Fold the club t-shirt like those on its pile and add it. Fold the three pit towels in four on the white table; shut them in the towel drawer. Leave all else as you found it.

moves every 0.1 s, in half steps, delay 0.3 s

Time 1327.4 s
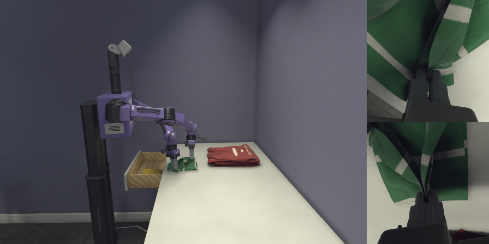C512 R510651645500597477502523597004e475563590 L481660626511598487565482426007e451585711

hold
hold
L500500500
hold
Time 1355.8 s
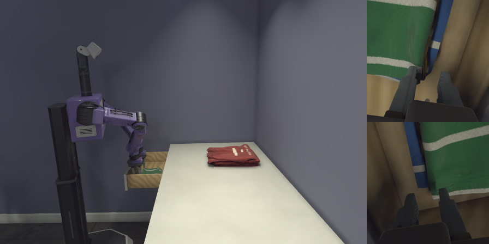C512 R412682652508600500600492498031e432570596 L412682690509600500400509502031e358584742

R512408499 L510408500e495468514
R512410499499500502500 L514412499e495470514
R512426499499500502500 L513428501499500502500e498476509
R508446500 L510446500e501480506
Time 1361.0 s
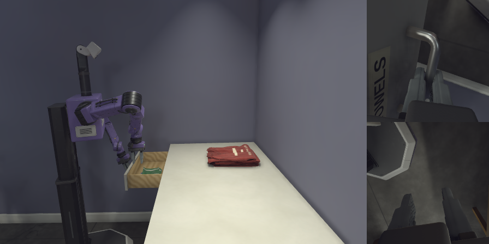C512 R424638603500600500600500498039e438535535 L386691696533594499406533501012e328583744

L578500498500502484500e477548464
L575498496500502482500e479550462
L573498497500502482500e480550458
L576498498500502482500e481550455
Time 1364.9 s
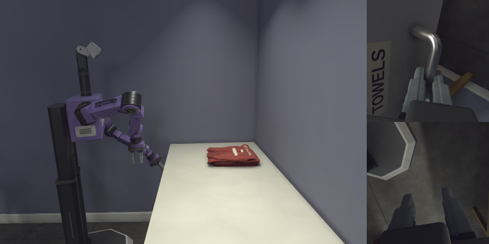C512 R424638602500600500600500498039e438535535 L454691695563577499423563501012e349612719

hold
hold
hold
L506496501501500496510
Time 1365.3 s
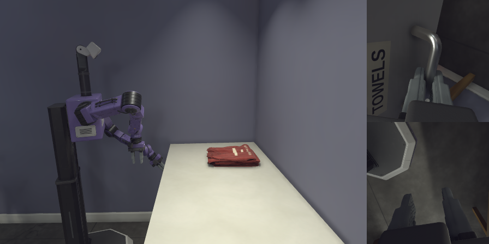C512 R424638603500600500600500498039e438535535 L458691695563577499423563501012e352612718

L500496502501500496517
L490502500
L488496501500500500500
L482486500
L471474501500500502503e483480533
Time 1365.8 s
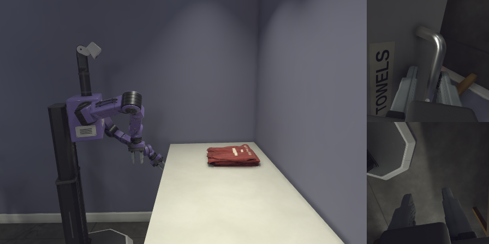C512 R425638602500600500600500498039e438535535 L459691695564577499423564501029e352612718

L459460500499500506500e474472545
L447448500500500510506e469464553
L438442500500502518500e477452559
L433438502500502527505e486444561
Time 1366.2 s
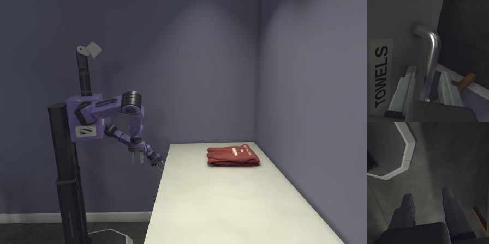C512 R425638602500600500600500498039e438535535 L456689695564577499423564501032e349611720

L431436502501500531500
L430436500500500533505
L436432501500500533500
L443428501501500531504
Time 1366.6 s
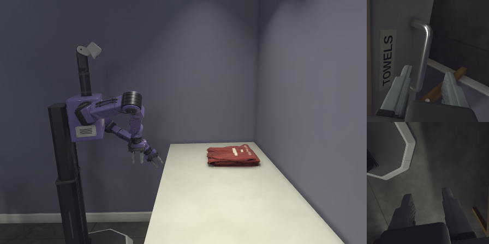C512 R425638603500600500600500498039e438535535 L447680695558582499418558502043e345604730

L449422502501502529500
L455418500500502527503
L461416499500502525500e516446531
L465414498500500525504e519448528
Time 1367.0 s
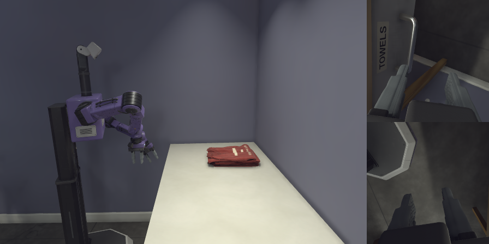C512 R425638603500600500600500498039e438535535 L436669695542591499409542501052e344596737

L467412500501500522500
L469414499501500520500
L475428500500500516500
L484446500501500512500
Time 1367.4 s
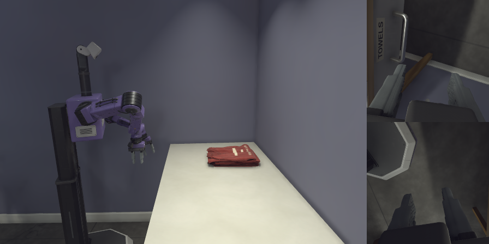C512 R425638603500600500600500498039e438535535 L430657695531595499405531502059e345587743

L492468500500500508500
hold
hold
hold
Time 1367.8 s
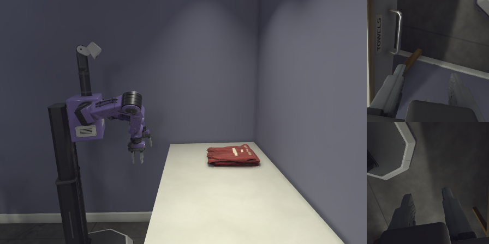C512 R425638602500600500600500498039e438535535 L424642695520598500402520502059e347581745

hold
hold
hold
hold
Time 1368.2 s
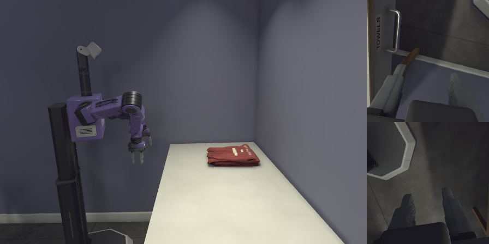C512 R425638603500600500600500498039e438535535 L424641695518598500402518502059e347580746

hold
hold
hold
hold
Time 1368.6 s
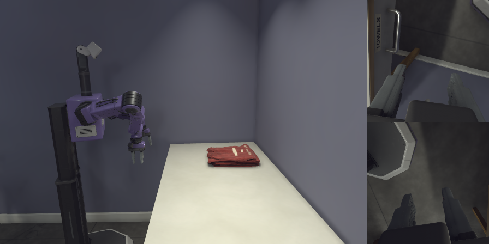C512 R425638603500600500600500498039e438535535 L424641695518598500402518502059e347580746

hold
hold
hold
hold
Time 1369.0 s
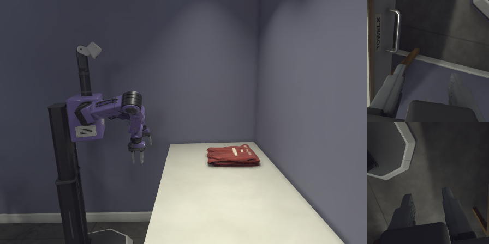C512 R425638603500600500600500498039e438535535 L424641695518598500402518502059e347580746

done
